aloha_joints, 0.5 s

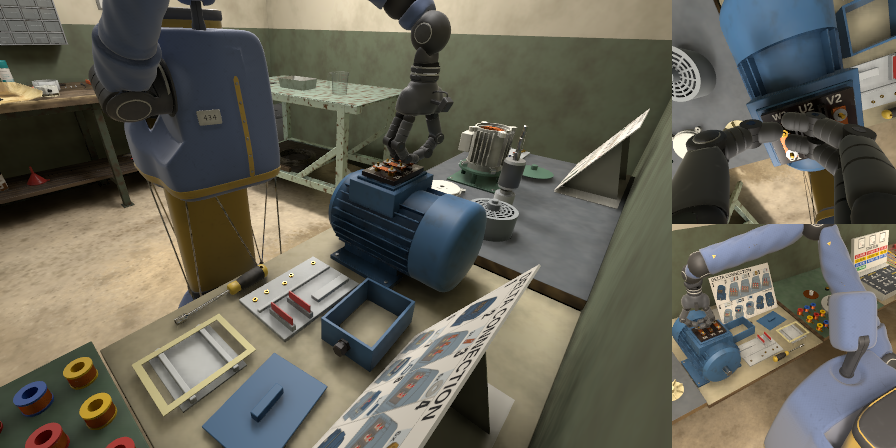R joints 138 -6 -125 93 -46 45 -63, 697 216 267, 0 0 -100, -26 -97 0, 0, tips 0 -13 158, 15 6 158, -15 12 161. Torso joints 506. Camera 1154 -418 534, -65 57 -51, 65 76 2
[2.408, -0.103, -2.184, 1.624, -0.803, 0.793, -1.102, 0.00, 0.000, -0.013, 0.158, 0.015, 0.006, 0.158, -0.015, 0.012, 0.161, 0.506]

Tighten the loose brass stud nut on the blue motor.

[2.297, -0.039, -2.023, 1.616, -1.050, 0.707, -0.153, 0.00, 0.000, -0.008, 0.156, 0.015, 0.006, 0.158, -0.015, 0.006, 0.157, 0.506]
